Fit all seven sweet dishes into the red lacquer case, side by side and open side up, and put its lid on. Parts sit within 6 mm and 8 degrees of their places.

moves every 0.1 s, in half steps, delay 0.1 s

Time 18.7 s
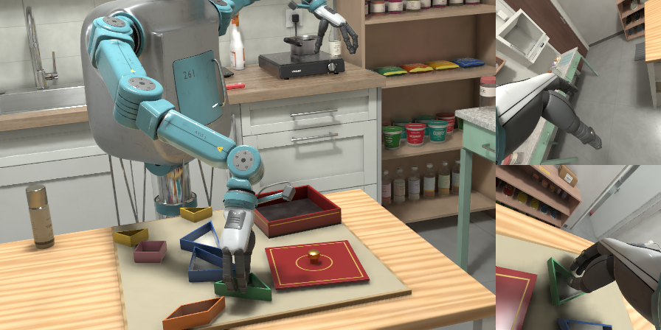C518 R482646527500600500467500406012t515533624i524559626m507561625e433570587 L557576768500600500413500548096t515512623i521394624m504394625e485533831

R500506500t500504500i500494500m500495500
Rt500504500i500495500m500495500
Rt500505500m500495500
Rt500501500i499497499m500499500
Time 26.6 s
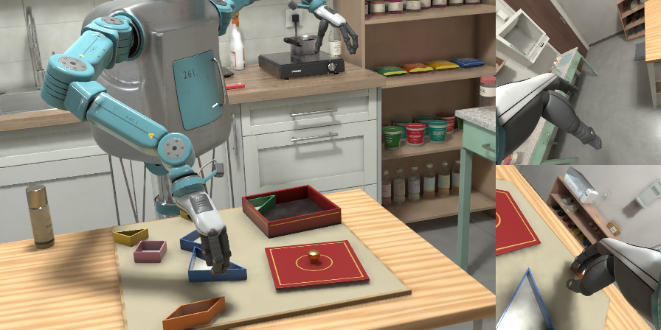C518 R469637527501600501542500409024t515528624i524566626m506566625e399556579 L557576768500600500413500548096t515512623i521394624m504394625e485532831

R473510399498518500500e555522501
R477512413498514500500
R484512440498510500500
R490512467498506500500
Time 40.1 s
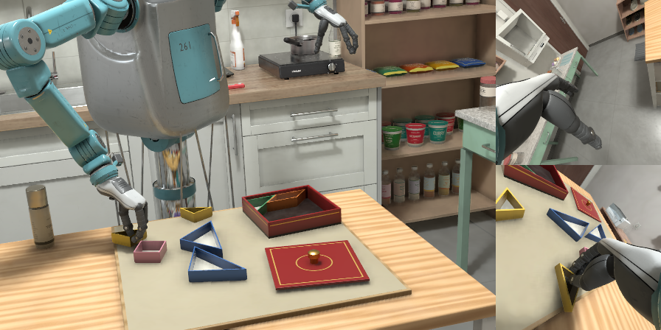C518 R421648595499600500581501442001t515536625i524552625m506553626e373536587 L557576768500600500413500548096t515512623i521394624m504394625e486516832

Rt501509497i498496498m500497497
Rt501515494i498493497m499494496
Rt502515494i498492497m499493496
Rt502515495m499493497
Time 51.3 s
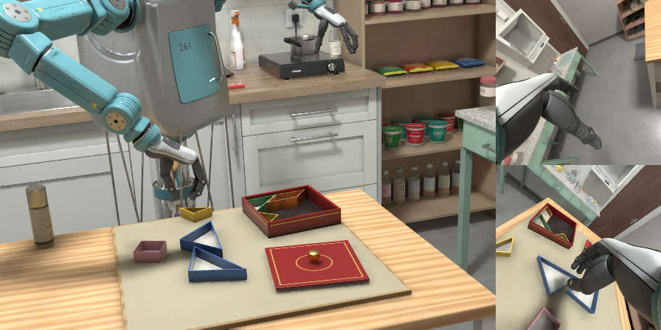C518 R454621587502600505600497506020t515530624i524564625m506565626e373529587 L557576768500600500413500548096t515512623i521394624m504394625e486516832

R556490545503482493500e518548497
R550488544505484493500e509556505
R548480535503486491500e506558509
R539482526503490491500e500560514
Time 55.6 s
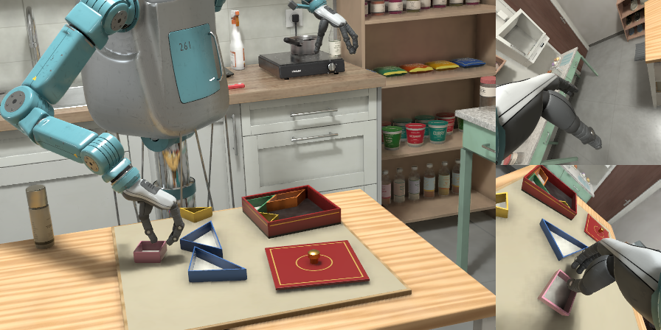C518 R439643577499600500599501487020t515529624i524565625m506564626e362579622 L557576768500600500413500548096t515512623i521394624m504394625e487515831

R502520500t500504500i500495500m500494500
R500514500i500495500m500494500
Rt500504500i500495500m500494500
Rt500504500i500495500m500494500
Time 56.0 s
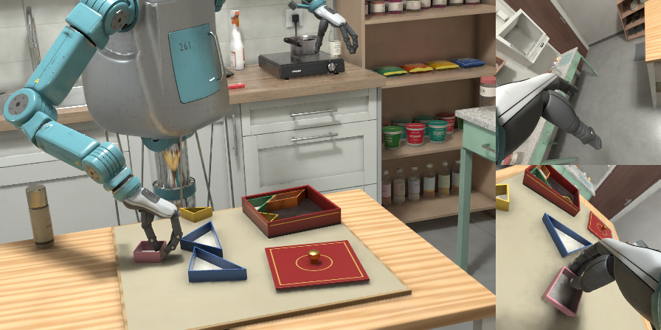C518 R439648577499600500599501487008t515534624i524558625m506557626e363580622 L557576768500600500413500548096t515512623i521394624m504394625e487515831

Rt500504500i500495500
Rt500504500i500495500m500498499
Rt500505498i499498499m500497498
Rt501511495i498496497m499494496
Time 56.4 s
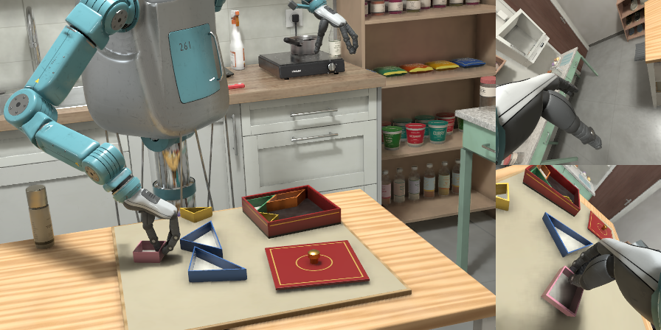C518 R439648577499600500599501487001t515537625i524553626m507552626e363580622 L557576768500600500413500548096t515512623i521394624m504394625e487515831

Rt502516493i498494496m499491495
hold
Rt501514495
hold
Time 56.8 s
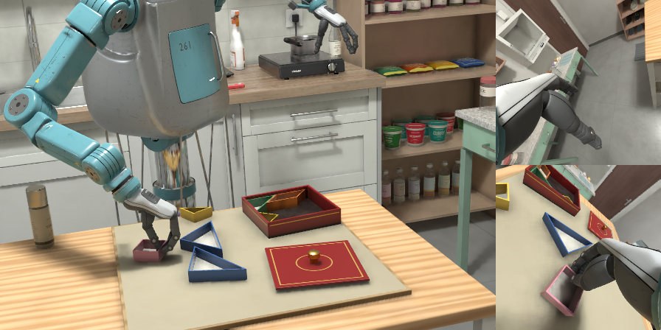C518 R439648576499600500599501487000t516539623i524553624m507551625e363580622 L557576768500600500413500548096t515512623i521394624m504394625e487515831

R502498500
R502486502
R509472505
R527452516500502500500
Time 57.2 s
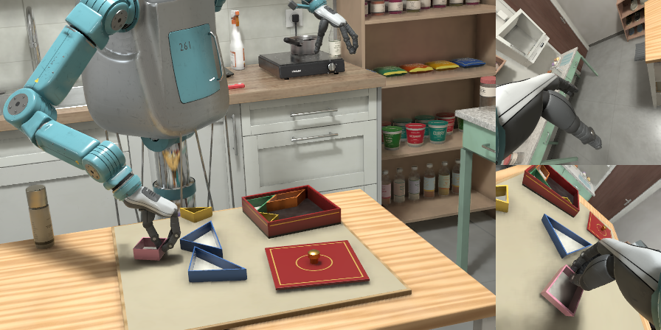C518 R439646577499600500599501487000t516539623i524553624m507551625e363580622 L557576768500600500413500548096t515512623i521394624m504394625e487515831

R547440529500504500500
R569442539500508500500
R587452548502510500500e542534499
R596464553502510500500e561544502
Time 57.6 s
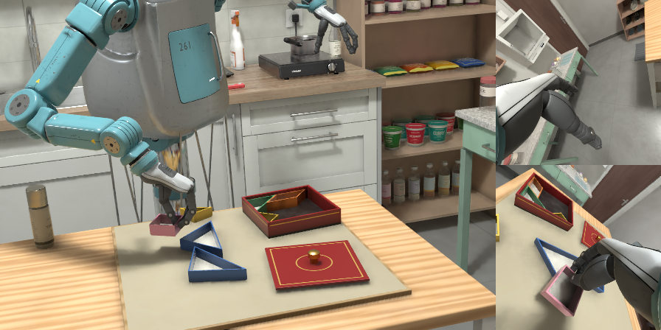C518 R451634583499600499599501483000t516539623i524553624m507551625e364580621 L557576768500600500413500548096t515512623i521394624m504394625e487515831

R598472555500510500500e572546506
R601480556500512500500
R601486556500512498500
R601492556500510498500
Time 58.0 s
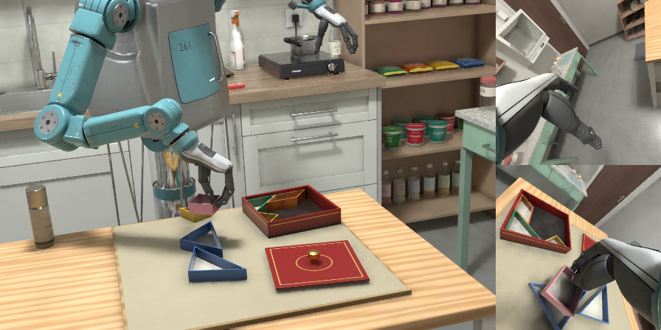C518 R472629595499600500597501475000t516539623i524553624m507551625e379590622 L557576768500600500413500548096t515512623i521394624m504394625e486515831

R601498556500510500500
R601504556500510500500
R598510555500510500500
R590518552500510500500
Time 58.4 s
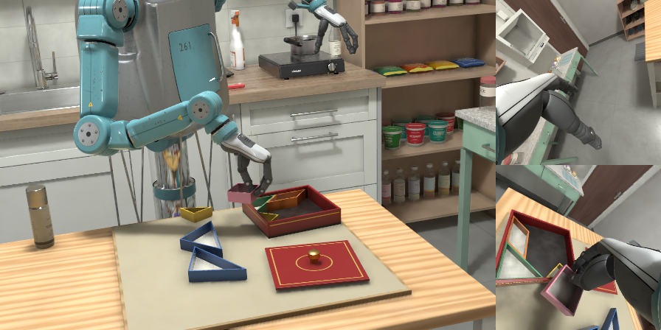C518 R493629607499600500595501467000t516539623i524553624m507551625e400597627 L557576768500600500413500548096t515512623i521394624m504394625e486515831

R579526546500510498500e570508529
R554528532e540500508
R527526516e518498499
R509516505e504498499
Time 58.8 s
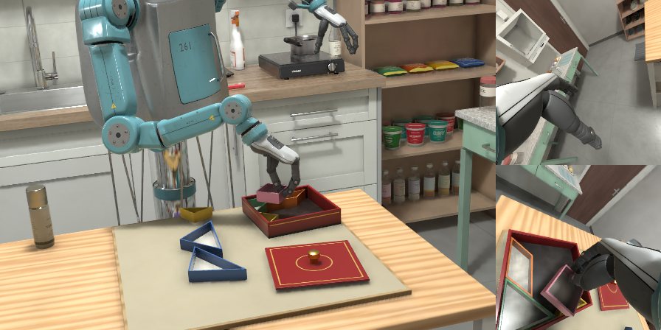C518 R508634615499600500593501462000t516539623i524553624m507551625e414599633 L557576768500600500413500548096t515512623i521394624m504394625e486515831

hold
hold
R500500500500502500500
hold
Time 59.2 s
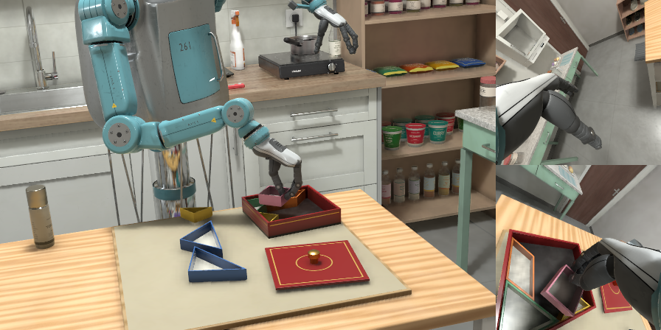C518 R509636616500600500593500462000t516539623i524553624m507551625e415599633 L557576768500600500413500548096t515512623i521394624m504394625e486515831

hold
R498506498502496502500
R497512496503494504500i499495498
R497520496
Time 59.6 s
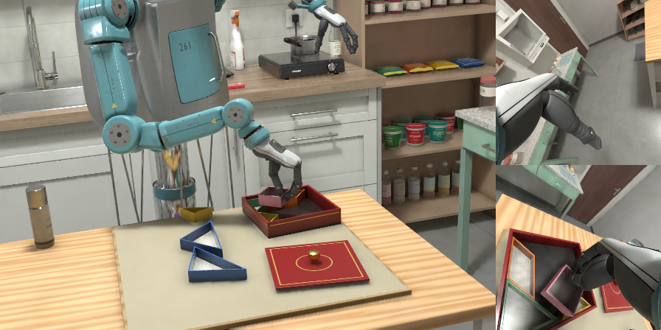C518 R508637615499600501593501463000t516539623i524553624m507551625e415599633 L557576768500600500413500548096t515512623i521394624m504394625e486515831

R498528500500498500500
R496534503
R494534501
R492528501
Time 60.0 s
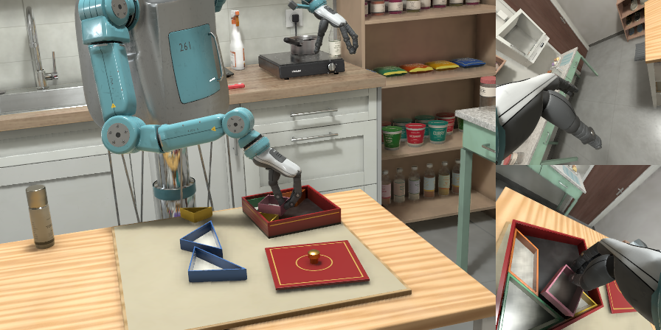C518 R508643615498600501593502464000t516539623i524553624m507551625e414599633 L557576768500600500413500548096t515512623i521394624m504394625e486515831

R492520501
R494510501
R498506500
hold
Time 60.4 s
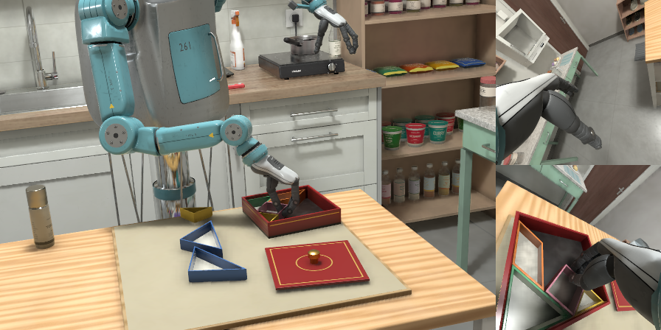C518 R506646616499600501593502464000t516539623i524553625m507551625e413599633 L557576768500600500413500548096t515512623i521394624m504394625e486515831

hold
hold
Rt500511496i499496498m499494497
R500502500t500504499i500499500m500498499
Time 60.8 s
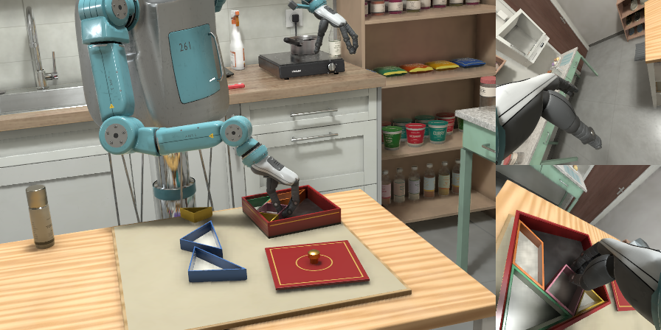C518 R506647616498600501593502464000t516539623i524553625m507551625e413600634 L557576768500600500413500548096t515512623i521394624m504394625e486515831

Rt500499500i500501500m500501500
Rt500499500i500501500m500501500
Rt500498500i500502500m500502500
R500498500t500498500i500503500m500502500
R498488500t500494500i500506500m500508500
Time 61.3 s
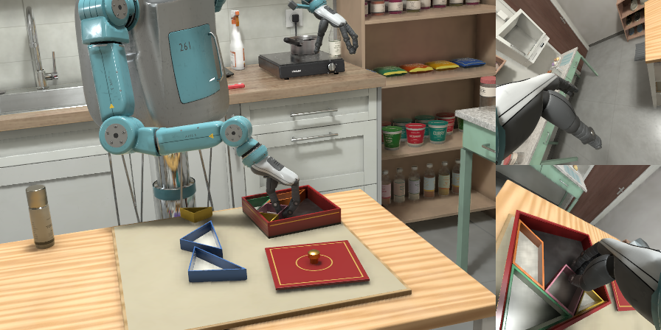C518 R506647616498600501593502464002t516537624i524555625m507553625e413600634 L557576768500600500413500548096t515512623i521394624m504394625e486515831

R496478501t500490500i500510500m500513500
R482464501504506499500t500493500
R460458505508512497500
R427466512511520494500t499498500m499502500
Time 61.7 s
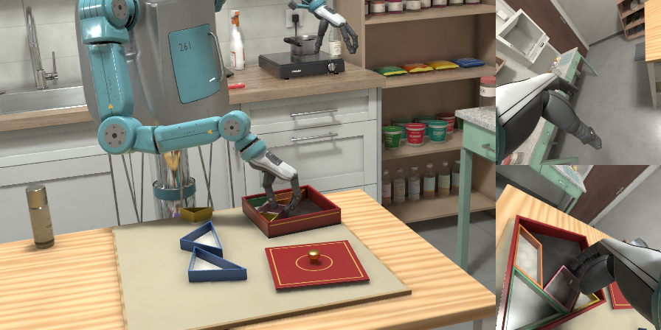C518 R505642616499600502593502463020t516529624i524564625m507564625e411600633 L557576768500600500413500548096t515512623i521394624m504394625e486515831

R401480514517526491500
R387490517518530489500
R383498517518532487500
R383504517518532487500
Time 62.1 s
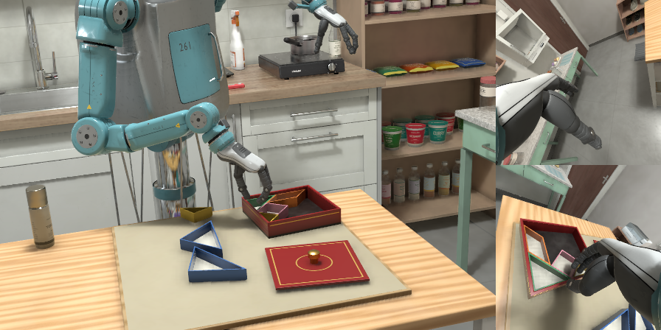C518 R486637619506599512585501447024t515527624i524566625m506566625e392600640 L557576768500600500413500548096t515512623i521394624m504394625e486515831

R387508517516530487500
R399514517514526488500
R417518514510522488500
R447518509507514493500
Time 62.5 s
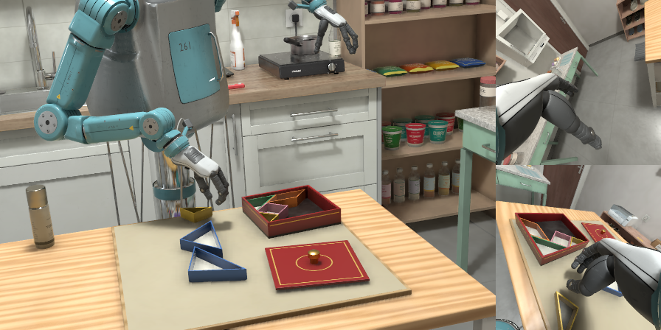C518 R463638623520596521572500430024t515527624i524566625m506566625e367592654 L557576768500600500413500548096t515512623i521394624m504394625e486515831

R470518505504508497500
R488512502
hold
hold
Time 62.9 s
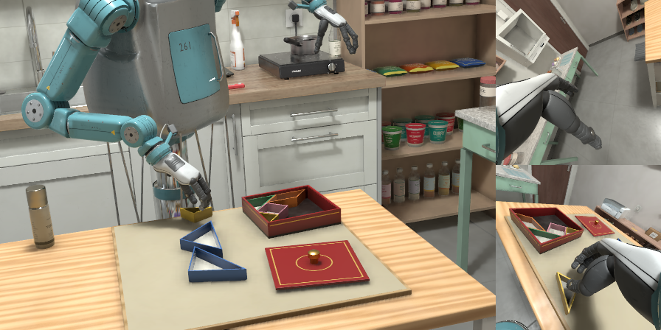C518 R455641624525594523566500425024t515527624i524566625m506566625e360587660 L557576768500600500413500548096t515512623i521394624m504394625e486515831

R502512500t500501501i500499501m500498501
R504526499t500503501i500497501m500496501
R502530502500500498500t500504500i500496500m500495500
R500528502t500505500i500494500m500494500
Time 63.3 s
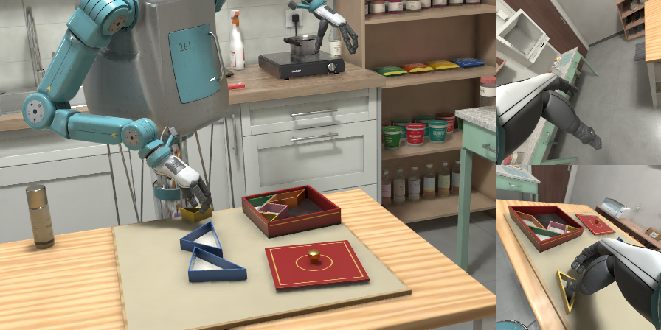C518 R456644624525594523566500425022t515528625i524565626m506565626e361588660 L557576768500600500413500548096t515512623i521394624m504394625e486515831

R500520500t500505500i500494500m500494500
R500512500t500504500i500495500m500494500
R500506500t500505500i500494500m500494500
Rt500505500i500494500m500494500
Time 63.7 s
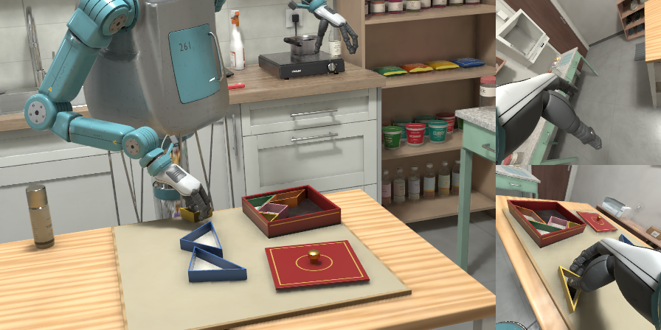C518 R456648624526594523566500425009t515534625i524558626m506558626e362588660 L557576768500600500413500548096t515512623i521394624m504394625e486515831

Rt500505500i499494500m500495500
Rt500505500
Rt500503499i499497499m500497498
Rt501510497i499495498m500495497
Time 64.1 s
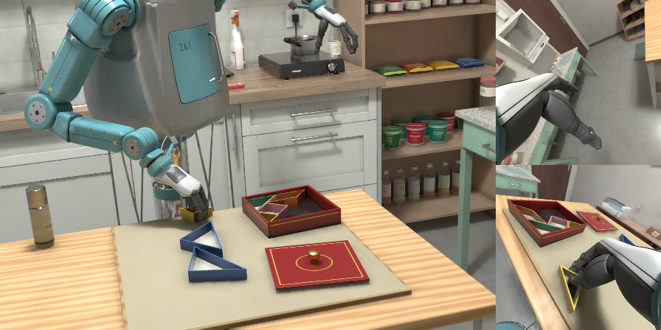C518 R456649624526594523566500425000t515537625i524553626m506553626e362588660 L557576768500600500413500548096t515512623i521394624m504394625e486515831

Rt502516493i498492496m499492495
Rt502518493
Rt502518493i498491497m499491496
hold
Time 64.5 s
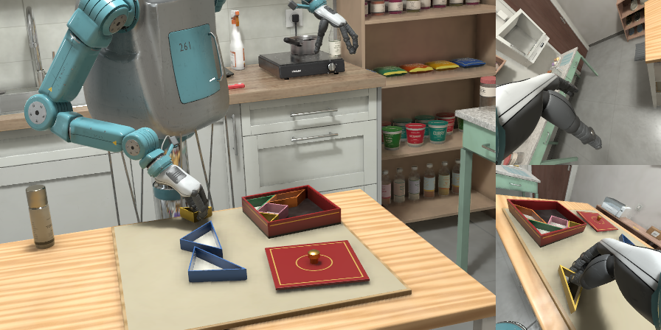C518 R456649624526594523566500425000t515539624i524552625m506552625e362588660 L557576768500600500413500548096t515512623i521394624m504394625e486515831

R502498500t502517494
R504486499m499491495
R512472500500498500500
R536456500500492500500
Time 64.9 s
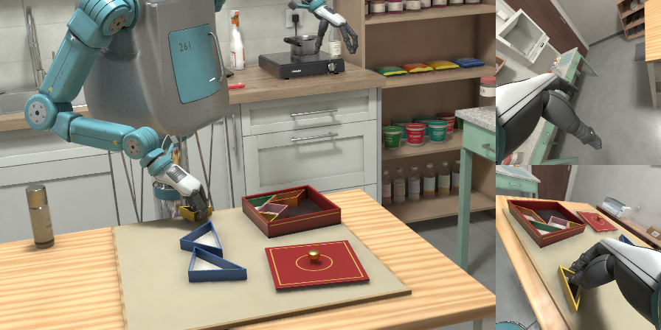C518 R456648624526594523566500425000t515538624i525551626m506551626e362588660 L557576768500600500413500548096t515512623i521394624m504394625e486515831

R563448502500486500500
R588454504500482500500
R606464505500480500500
R614474503500478500500
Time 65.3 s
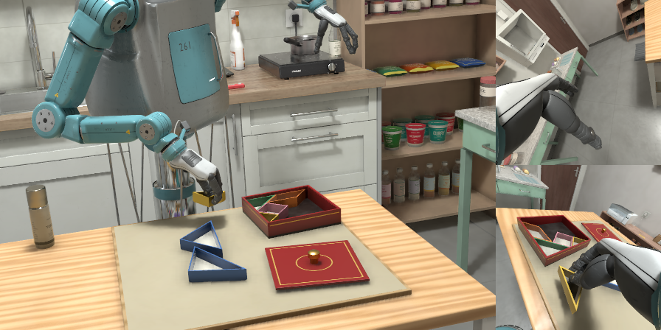C518 R468638625524594525573499431000t515538624i524551626m506551625e370594653 L557576768500600500413500548096t515512623i521394624m504394625e486515831

R614480503500478500500
R614488503500478500500
R614496503502478500500
R610502502500478500500
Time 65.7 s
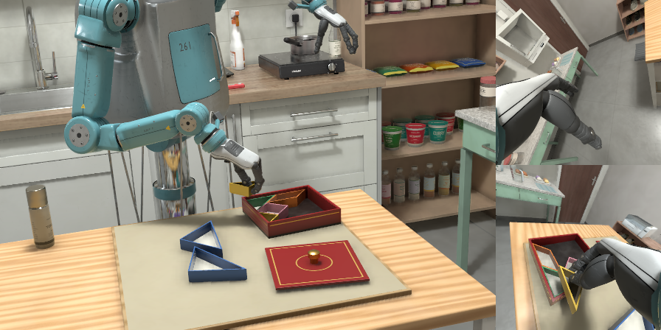C518 R492634626519594528583500444000t515538624i524551626m506551625e393601642 L557576768500600500413500548096t515512623i521394624m504394625e486515831

R598506502500480500500
R569510503500486498500
R539514502
R516510501500498498500
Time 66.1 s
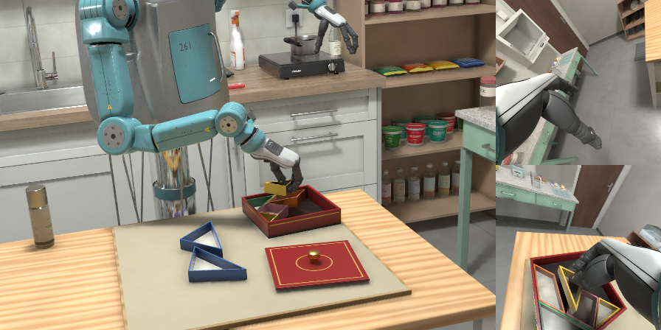C518 R512635626514594531590501456000t515538624i525551626m506551625e412600635 L557576768500600500413500548096t515512623i521394624m504394625e486515831

hold
hold
hold
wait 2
R498500498
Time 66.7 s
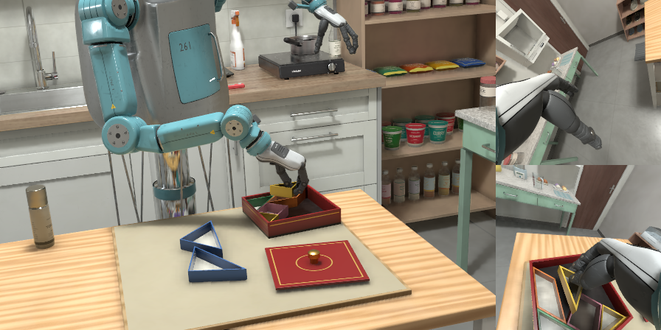C518 R514637627515594531590500457000t515538624i524551626m506551625e414600635 L557576768500600500413500548096t515512623i521394624m504394625e486515831

hold
hold
hold
R498500500504502497500t502518493m500492496
R498502500505504495500
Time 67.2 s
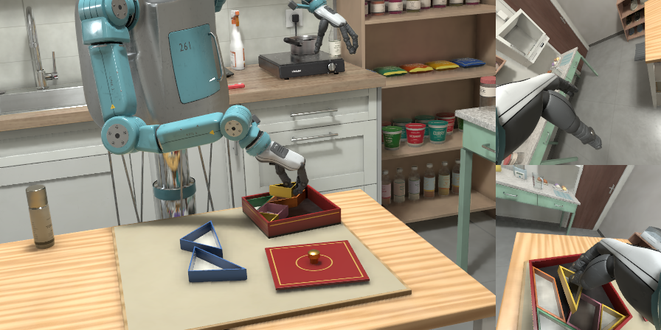C518 R514637626515594531590500457000t515538624i524551626m506551625e414600635 L557576768500600500413500548096t515512623i521394624m504394625e486515831

R498506500507504493500
R498512500507502493500
R498522500
R500528500
